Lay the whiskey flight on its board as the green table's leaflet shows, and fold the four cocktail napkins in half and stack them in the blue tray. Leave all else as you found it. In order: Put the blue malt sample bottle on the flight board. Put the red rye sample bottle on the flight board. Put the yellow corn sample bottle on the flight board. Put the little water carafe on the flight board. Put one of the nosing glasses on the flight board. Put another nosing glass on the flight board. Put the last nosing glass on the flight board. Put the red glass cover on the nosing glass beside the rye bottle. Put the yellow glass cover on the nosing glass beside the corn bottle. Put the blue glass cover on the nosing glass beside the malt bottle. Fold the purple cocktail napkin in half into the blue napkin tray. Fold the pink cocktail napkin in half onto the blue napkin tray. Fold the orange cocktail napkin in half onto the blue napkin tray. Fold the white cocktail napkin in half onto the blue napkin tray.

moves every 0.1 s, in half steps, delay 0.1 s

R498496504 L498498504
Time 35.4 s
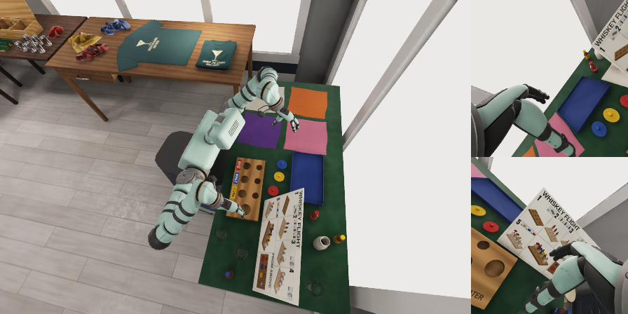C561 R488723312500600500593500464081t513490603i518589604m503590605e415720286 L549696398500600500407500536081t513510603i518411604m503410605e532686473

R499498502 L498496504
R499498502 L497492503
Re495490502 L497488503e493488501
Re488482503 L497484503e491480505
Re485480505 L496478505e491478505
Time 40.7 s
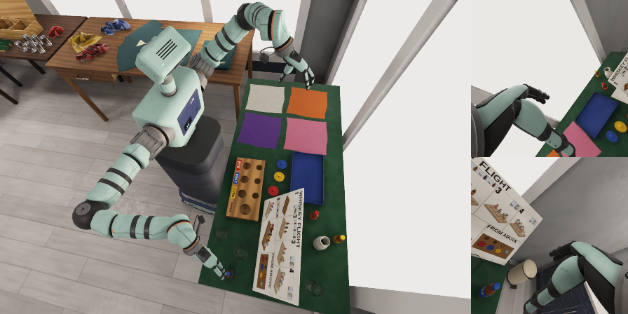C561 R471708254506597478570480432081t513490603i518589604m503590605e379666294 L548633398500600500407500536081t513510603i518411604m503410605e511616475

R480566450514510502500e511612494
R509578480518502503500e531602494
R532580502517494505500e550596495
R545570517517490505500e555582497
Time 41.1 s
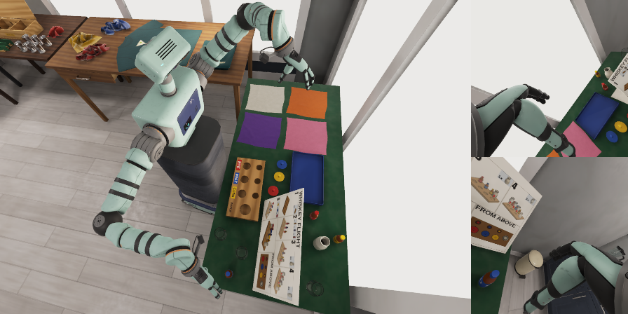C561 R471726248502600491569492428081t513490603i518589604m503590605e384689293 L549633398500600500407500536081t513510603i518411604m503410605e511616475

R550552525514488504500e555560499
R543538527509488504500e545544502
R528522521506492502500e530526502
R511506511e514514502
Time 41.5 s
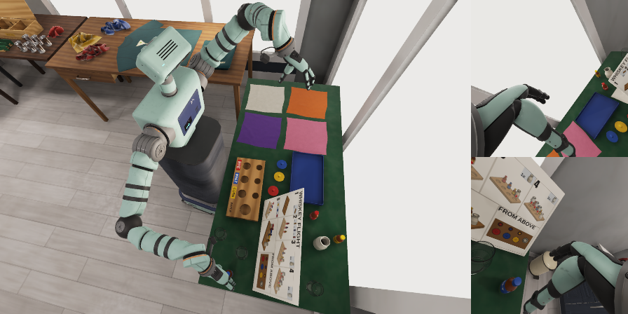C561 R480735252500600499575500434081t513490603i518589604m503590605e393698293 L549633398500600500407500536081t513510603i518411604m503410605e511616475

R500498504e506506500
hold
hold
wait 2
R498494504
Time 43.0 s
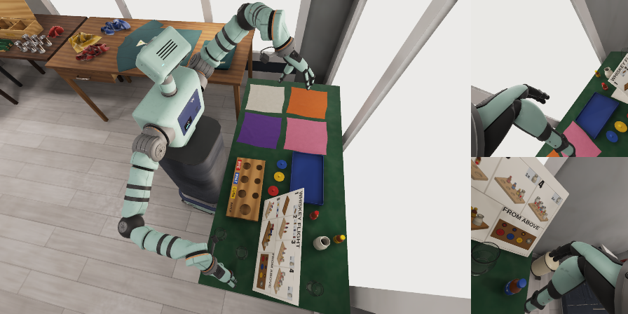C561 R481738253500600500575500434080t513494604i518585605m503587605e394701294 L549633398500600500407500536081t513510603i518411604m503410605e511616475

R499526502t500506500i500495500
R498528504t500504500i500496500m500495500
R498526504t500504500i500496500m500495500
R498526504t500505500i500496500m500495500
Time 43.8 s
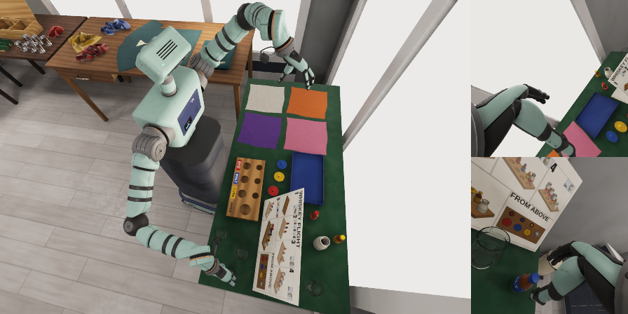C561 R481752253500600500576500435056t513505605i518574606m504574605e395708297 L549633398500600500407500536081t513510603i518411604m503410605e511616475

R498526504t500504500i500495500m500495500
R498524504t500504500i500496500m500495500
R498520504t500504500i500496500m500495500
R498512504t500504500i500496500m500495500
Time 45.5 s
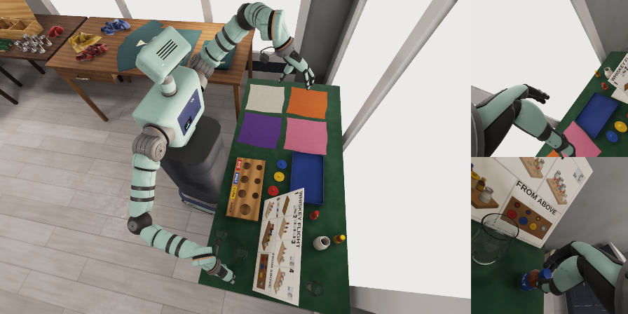C561 R481759254500600500576500435019t513524604i517554605m504555605e396711299 L549633398500600500407500536081t513510603i518411604m503410605e510616475

Rt499504500i500495500m500495500
Rt499500500i501500500m500495500
Rt500504499i500497499m500499499
Rt501513496i500493497m500498498
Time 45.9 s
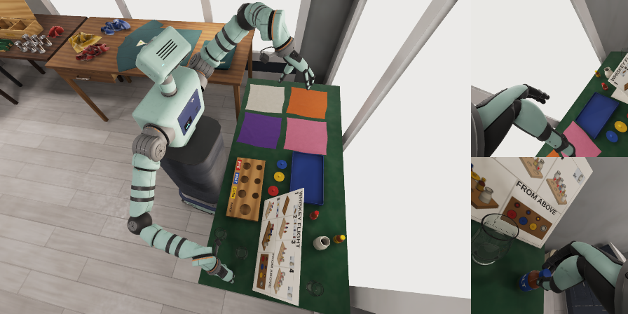C561 R481759254500600500576500435015t513524605i518551606m504551606e396711299 L549633398500600500407500536081t513510603i518411604m503410605e510616475

Rt502516495i499491497m500497498
Rm500496498
Ri499491497m500495498
hold
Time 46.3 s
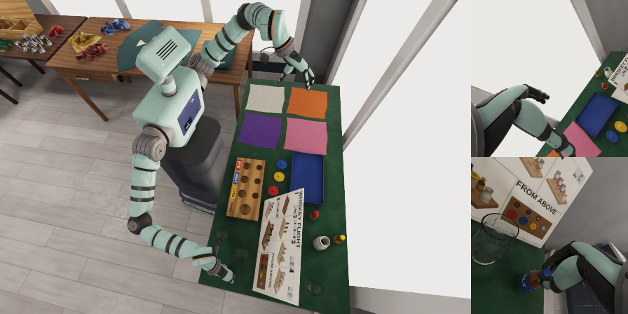C561 R481759254500600500576500435012t513527604i518550605m503552605e396711299 L549633398500600500407500536081t513510603i518411604m503410605e510616475

Rt501514495
Rm500495498
Rt501515495i500490497
Rm501494498
R497492501t501515495i499489496
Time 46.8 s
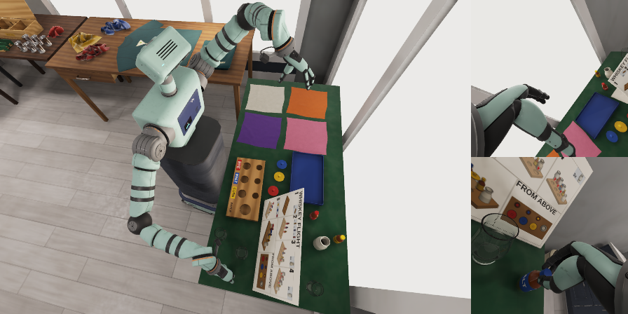C561 R481759254500600500576500435011t513527604i518550605m503552605e396711299 L549633398500600500407500536081t513510603i518411604m503410605e510616475

R497484501t501516495
R498474504t502516494
R498464504t502517494m500493497
R498448504
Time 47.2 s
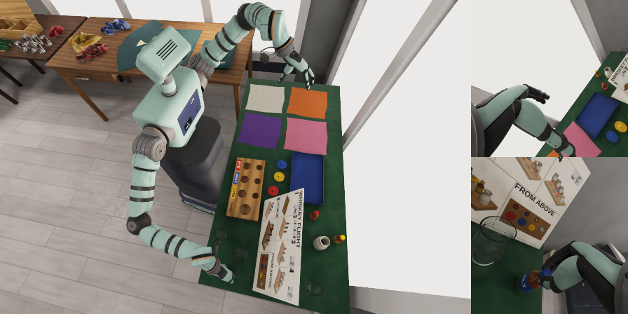C561 R481756254500600500576500434011t513527604i518549605m504552605e395709298 L549633398500600500407500536081t513510603i518411604m503410605e511616475

R499434502t502519493i499488495
R499422502
R498414504
R501414509
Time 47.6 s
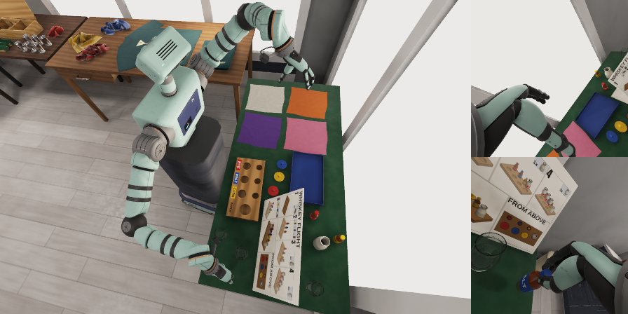C561 R481741254500600500576500434011t513527604i517549605m503552605e394700294 L549633398500600500407500536081t513510603i518411604m503410605e510616475

R504422517501498498500
R508442538501494498500e501476492
R513464557500492500500e502490496
R518482575500490500500e505498498
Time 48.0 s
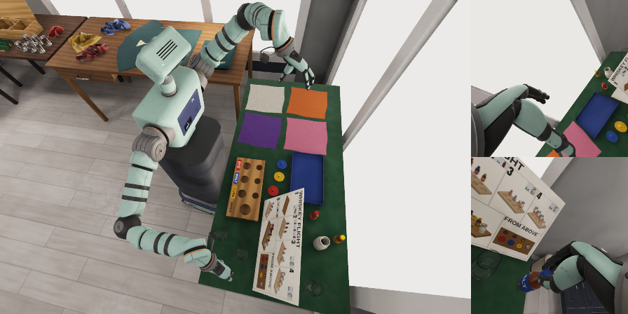C561 R482728258501600500577500436011t513527604i517549605m503552605e393695292 L549633398500600500407500536081t513510603i518411604m503410605e511616475

R521492585502488501500e507502499
R522494587502488501500
R523496590500488500500
R521496589501486498500
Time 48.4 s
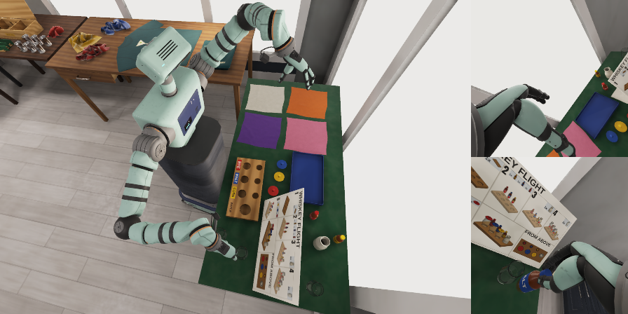C561 R487726277500600500582500443011t513527604i517549605m503552605e395694292 L549633398500600500407500536081t513510603i518411604m503410605e510616475

R521496589503486499500
R522496587502488501500e533516499
R524496588500488500500
R526498587501488498500
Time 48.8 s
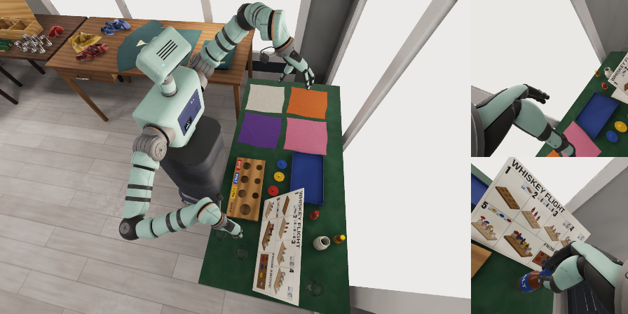C561 R492726297500600500588500452011t513527604i517549605m503552605e402697291 L549633398500600500407500536081t513510603i518411604m503410605e510616475

R527502585503488499500
R529504586502488501500
R530506584500488500500e564532514
R532508583500488500500e566538519
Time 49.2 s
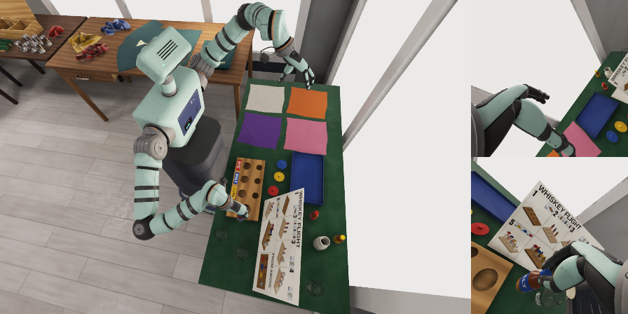C561 R498727313500600500591500459011t513527604i517549605m503552605e410700292 L549633398500600500407500536081t513510603i518411604m503410605e510616475

R532510583500490500500
R532510583501490498500
R532508583501488498500
R532508583500488500500
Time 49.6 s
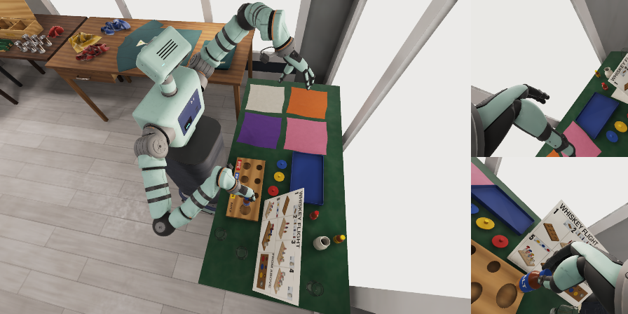C561 R506731333500600500595500467011t513527604i517549605m503552605e429709298 L549633398500600500407500536081t513510603i518411604m503410605e510616475

R532508583502490501500
R532508583503490499500
R530508582501490498500
R529510580500490500500
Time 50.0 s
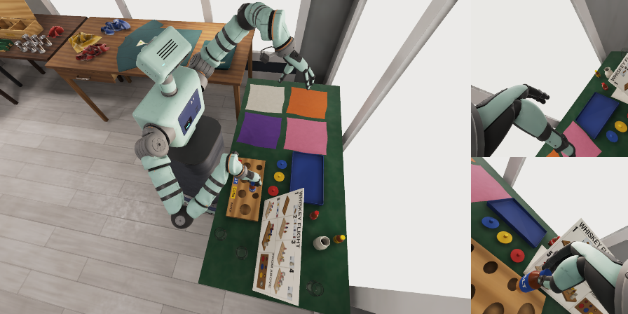C561 R514734352500600500597500475011t513527604i517549605m503552605e443714307 L549633398500600500407500536081t513510603i518411604m503410605e510616475

R527512574500490500500
R522518557501492498500
R514526539501494498500
R505534519
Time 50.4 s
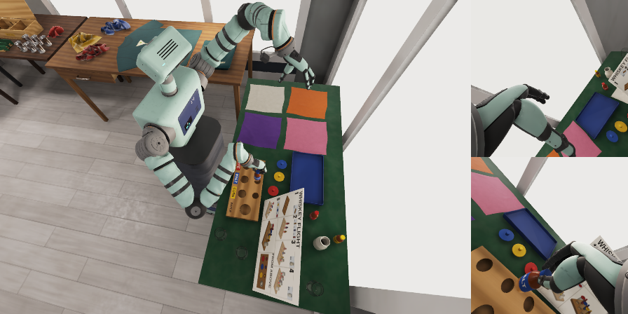C561 R519738366500600500598500481011t513527604i517549605m503552605e451717316 L549633398500600500407500536081t513510603i518411604m503410605e510616475

R500538506
R498534499
R496530498
R497520501
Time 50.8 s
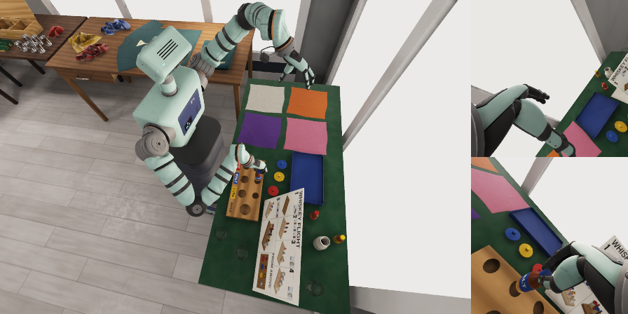C561 R520746367500600500598500482011t513527604i517549605m503552605e448721317 L549633398500600500407500536081t513510603i518411604m503410605e510616475

R499510502
hold
R497498501
hold
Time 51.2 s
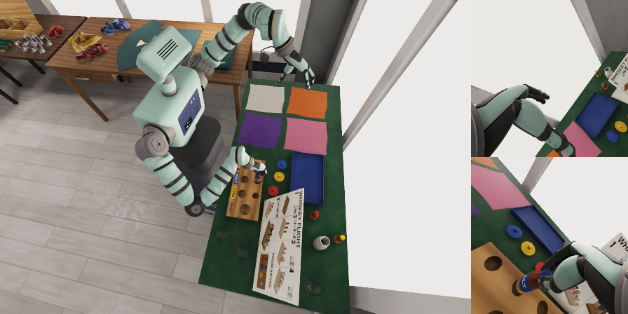C561 R520749368500600500598500482011t513527604i517549605m503552605e448721317 L549633398500600500407500536081t513510603i518411604m503410605e510616475

hold
hold
hold
R498498499
hold
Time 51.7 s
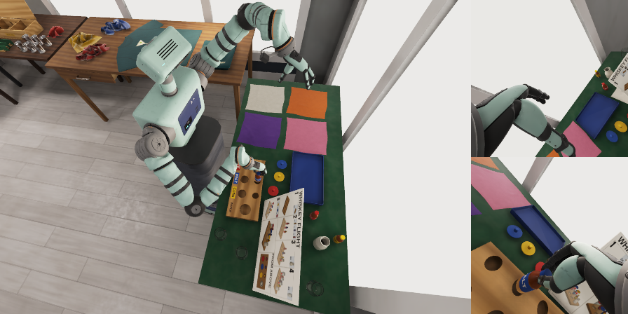C561 R520749368500600500598500482011t513527604i517549605m503552605e448721317 L549633398500600500407500536081t513510603i518411604m503410605e510616475

hold
hold
R497498501
R497500501
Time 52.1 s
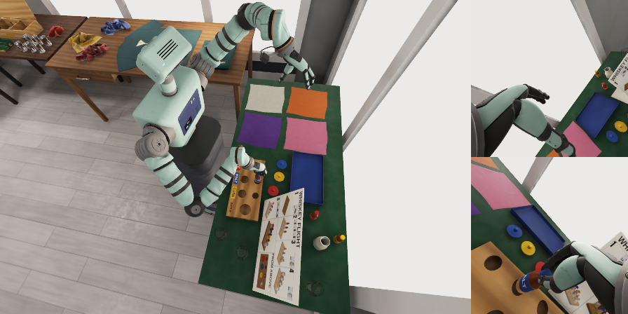C561 R520749367500600500598500482011t513527604i517549605m503552605e447721317 L549633398500600500407500536081t513510603i518411604m503410605e510616475

R496504498
R496506498
R497506501
R497506501
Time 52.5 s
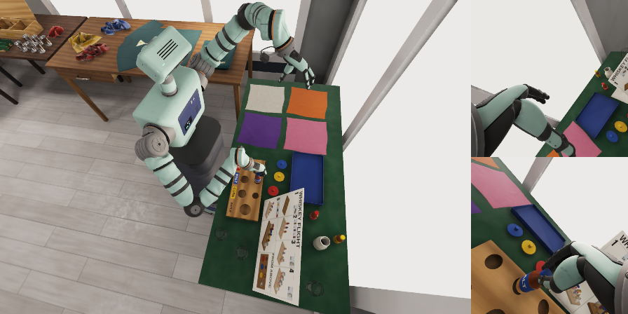C561 R520751367500600500598500482011t513527604i517549605m503552605e446722317 L549633398500600500407500536081t513510603i518411604m503410605e510616475

R497506501
R497504501
R497504501
R498506499
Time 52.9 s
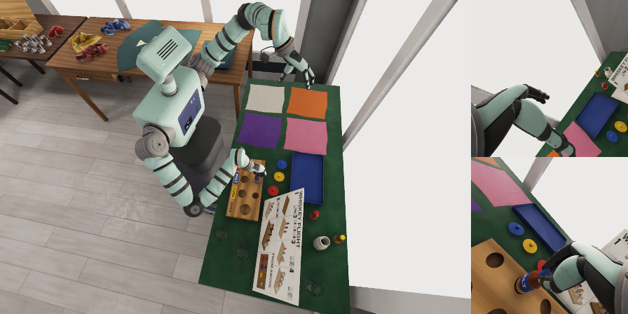C561 R519753367500600500598500482011t513527604i517549605m503552605e446723317 L549633398500600500407500536081t513510603i518411604m503410605e510616475

R498504499
R497502501
hold
hold
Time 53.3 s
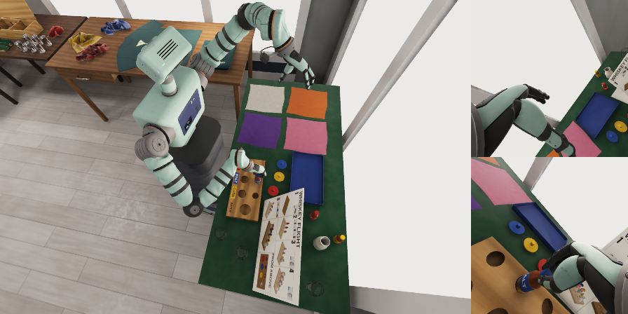C561 R519755367500600500598500482011t513527604i517549605m503552605e445723317 L549633398500600500407500536081t513510603i518411604m503410605e510616475

R499496502
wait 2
R497498501
R497500501
R500502500
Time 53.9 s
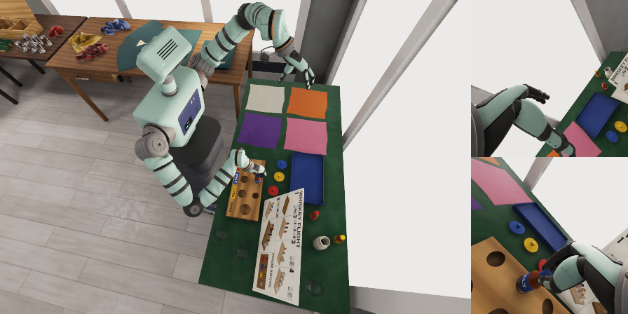C561 R519755367500600500598500482011t513527604i517549605m503552605e445723317 L549633398500600500407500536081t513510603i518411604m503410605e510616475

R500504500
R499504502
R497502501
hold
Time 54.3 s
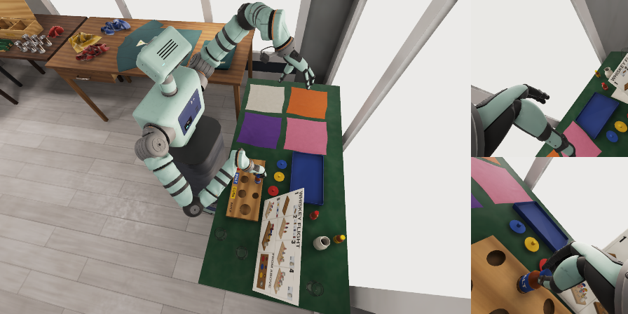C561 R520756367500600500598500482011t513527604i517549605m503552605e445724318 L549633398500600500407500536081t513510603i518411604m503410605e510616475

hold
Rt501514495i500492497m500494497
Rt500505499i500497499m500498499
Rt500499500i500501500m500501500
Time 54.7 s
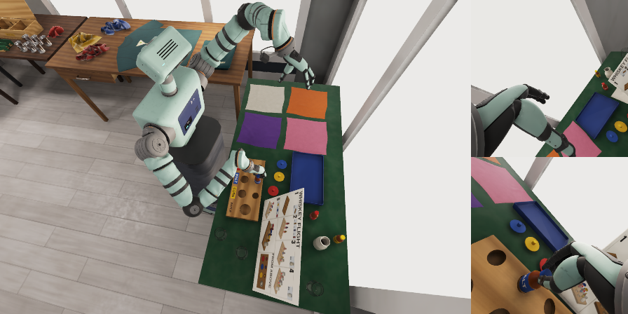C561 R520757367500600500598500482011t513527604i517549605m503551605e445724317 L549633398500600500407500536081t513510603i518411604m503410605e510616475

Rt500499500m500502500
Rt500499500i500502500m500502500
Rt500498500i500502500m500502500
Rt500495500i500507500m500505500
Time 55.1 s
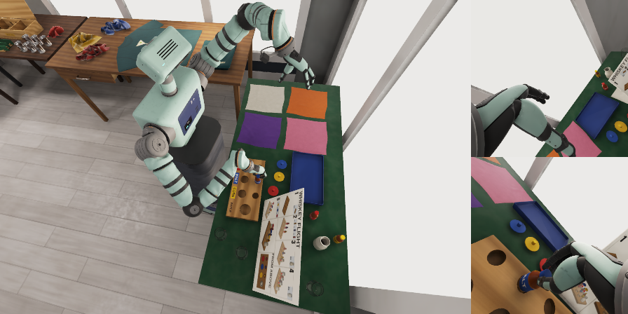C561 R520756367500600500598500482016t512525605i517552605m503554605e445724317 L549633398500600500407500536081t513510603i518411604m503410605e510616475

R499498502t500490500i500511500m500510500
Ri500510500
Rt500495500
hold
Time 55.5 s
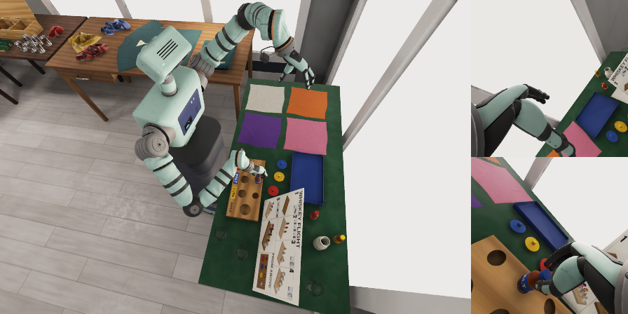C561 R520757367500600500598500482034t512516605i517562605m503563605e445724318 L549633398500600500407500536081t513510603i518411604m503410605e510616475

hold
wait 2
R497496501
R497484501e489506515 L495486502e499492497
R498468499e480506533 L494468504e497476497
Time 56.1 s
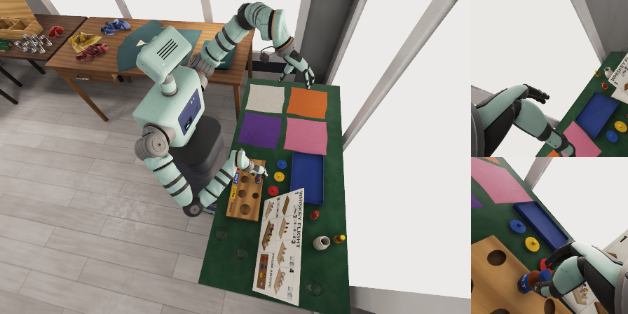C561 R520755367500600500598500482036t512515605i517563605m503564605e444724319 L549632398500600500407500536081t513510603i518411604m503410605e510615475

R497454501e477496540 L494452504e495464496
R497448503e480488542 L495446502e495460491
R497450501e483486541 L496450500e496462490
R498458499e484484539 L500460500e499466493
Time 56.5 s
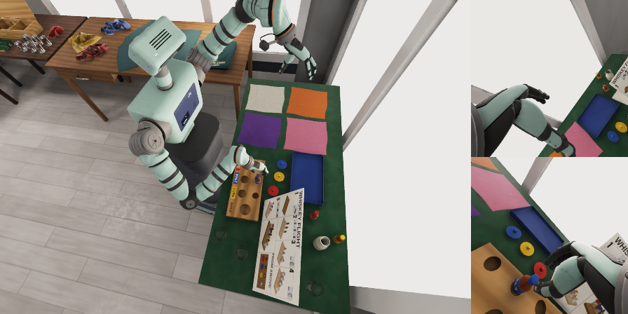C561 R519745367500600500598500482036t512515605i517563605m503564605e439723328 L548621398500600500407500536081t513510603i518411604m503410605e509606474

R500468500e481486540 L503468499e502468496
R499478502e479490545 L503480499e504474500
R497492501e484504539
Re494508519
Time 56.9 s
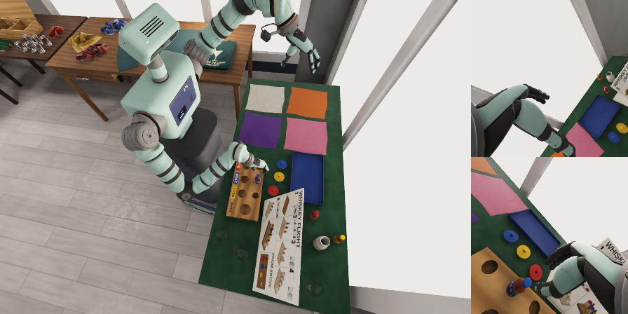C561 R520740367500600500598500482036t512515605i517563605m503564605e435721337 L549617398500600500407500536081t513510603i518411604m503410605e509600474

hold
L498494499
hold
B500500501
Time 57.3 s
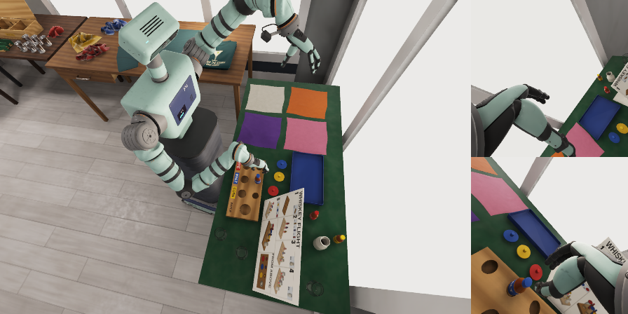C561 R520740367500600500598500482036t512515605i517563605m503564605e435722337 L549617398500600500407500536081t513510603i518411604m503410605e509601474

B499498505
B497496511
B495493517
B494491523
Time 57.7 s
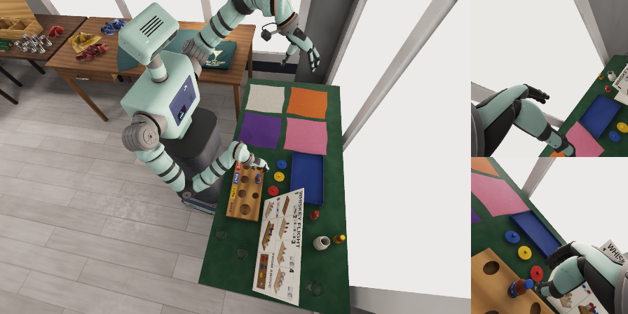C561 R520740369500600500599500485036t512515605i517563605m503564605e435722337 L549617401500600500406500534081t513510603i518411604m503410605e507601475

R496496498 B492488529
B491486535
B490483541
B488481546
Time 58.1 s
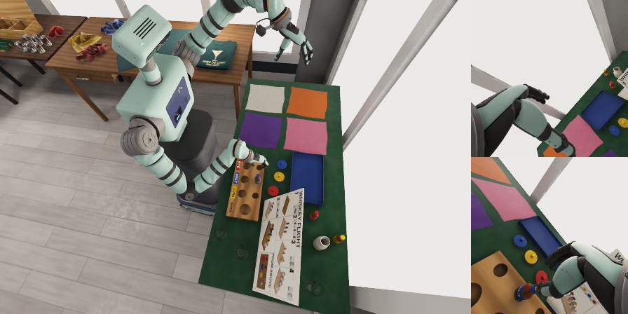C561 R519740374500600500600500494036t512515605i517563605m503564605e438722335 L544617409500600500403500525081t513510603i518411604m503410605e497601478

B487479551
B486478556
B485476561
B484474565
